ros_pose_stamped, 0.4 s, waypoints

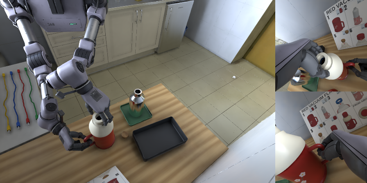R 712 116 88, 3 91 -42, 100 -3 0, 0, tips 15 45 123, 21 52 125, 5 48 124, -12 43 56, -28 40 51. L 674 179 227, -1 0 -100, -67 -74 1, 69, tips 15 -5 124, 24 -89 125, 5 -89 125, -11 -40 66, -27 -38 59. Base. Camera 1031 241 776, -65 18 -74, 19 98 7
right_pose: {position: {x: 0.7121, y: 0.1157, z: 0.0875}, orientation: {x: -0.607, y: -0.585, z: -0.386, w: 0.375}}
right_gripper: {position: 0.0000}
right_thumb: {thumb_x: 0.0146, thumb_y: 0.0449, thumb_z: 0.1225}
right_index: {index_x: 0.0209, index_y: 0.0520, index_z: 0.1248}
right_middle: {middle_x: 0.0050, middle_y: 0.0481, middle_z: 0.1244}
right_ring: {ring_x: -0.0118, ring_y: 0.0428, ring_z: 0.0556}
right_little: {little_x: -0.0277, little_y: 0.0399, little_z: 0.0511}
left_pose: {position: {x: 0.6736, y: 0.1788, z: 0.2267}, orientation: {x: 0.932, y: -0.362, z: -0.002, w: 0.002}}
left_gripper: {position: 0.0691}
left_thumb: {thumb_x: 0.0150, thumb_y: -0.0046, thumb_z: 0.1243}
left_index: {index_x: 0.0243, index_y: -0.0888, index_z: 0.1255}
left_middle: {middle_x: 0.0050, middle_y: -0.0886, middle_z: 0.1252}
left_ring: {ring_x: -0.0113, ring_y: -0.0397, ring_z: 0.0655}
left_little: {little_x: -0.0271, little_y: -0.0378, little_z: 0.0593}
base: {forward: 0.0000, left: 0.0000, turn_left: 0.000}

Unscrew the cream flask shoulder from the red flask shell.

right_pose: {position: {x: 0.7124, y: 0.1154, z: 0.0876}, orientation: {x: -0.608, y: -0.584, z: -0.385, w: 0.375}}
right_thumb: {thumb_x: 0.0186, thumb_y: 0.0658, thumb_z: 0.1120}
right_index: {index_x: 0.0198, index_y: 0.0394, index_z: 0.1188}
right_middle: {middle_x: 0.0050, middle_y: 0.0374, middle_z: 0.1178}
right_ring: {ring_x: -0.0116, ring_y: 0.0425, ring_z: 0.0559}
right_little: {little_x: -0.0275, little_y: 0.0400, little_z: 0.0510}
left_pose: {position: {x: 0.6740, y: 0.1794, z: 0.2266}, orientation: {x: 0.715, y: -0.699, z: -0.004, w: 0.001}}
left_gripper: {position: 0.0694}
left_thumb: {thumb_x: 0.0146, thumb_y: -0.0031, thumb_z: 0.1243}
left_index: {index_x: 0.0246, index_y: -0.0890, index_z: 0.1255}
left_middle: {middle_x: 0.0050, middle_y: -0.0888, middle_z: 0.1252}
left_ring: {ring_x: -0.0114, ring_y: -0.0401, ring_z: 0.0652}
left_little: {little_x: -0.0272, little_y: -0.0380, little_z: 0.0593}
base: {forward: -0.0004, left: 0.0000, turn_left: 0.000}
